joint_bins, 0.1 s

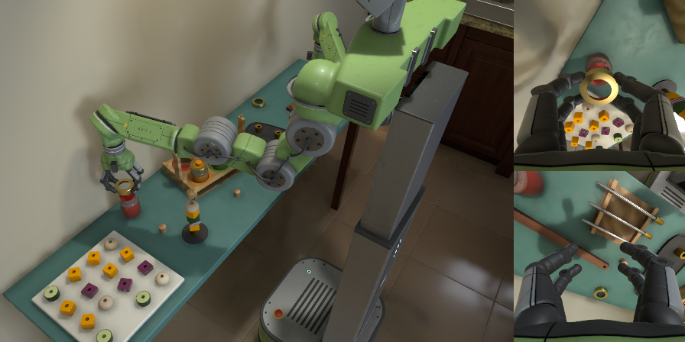R joints 41 -15 84 42 121 146 -37, 402 -475 139, -1 0 -100, -47 88 0, 60, tips 18 -38 147, 18 38 147, -18 38 147, -18 -38 146. L joints 20 26 67 3 39 -118 56, 596 389 137, 0 0 -100, -80 -60 0, 38, tips 19 27 145, 18 -28 145, -18 -28 145, -18 27 145. Torso joints 756. Base. Camera -254 931 1131, 39 -59 -70, -82 -58 3

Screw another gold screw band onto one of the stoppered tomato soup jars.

128 128 128 128 128 128 128 122 128 128 128 128 128 128 128 128 128 128 128 128 128 128 126 129 127 130 127 48 128 128 128 128 128 128 128 128 128 128 128 128 128 128 128 128
